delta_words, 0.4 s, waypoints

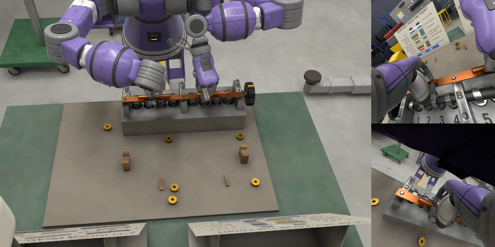R -94 852 835, 0 100 1, 6 -1 100, 1, tips 18 35 106, 19 57 108, 7 45 63, -10 42 56. L 62 853 847, 0 100 -1, -37 0 93, 1, tips 17 -35 106, 19 -57 108, 7 -45 63, -10 -43 56. Base. Camera 1001, 1 76 65, 100 -1 0

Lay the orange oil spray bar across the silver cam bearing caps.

R down 7 tipaway 0 close 1t502514492i503486491m500499500r500500500 L down 7 tipaway 0 close 1t506486493i502513491m500500500r500500500 B500500500
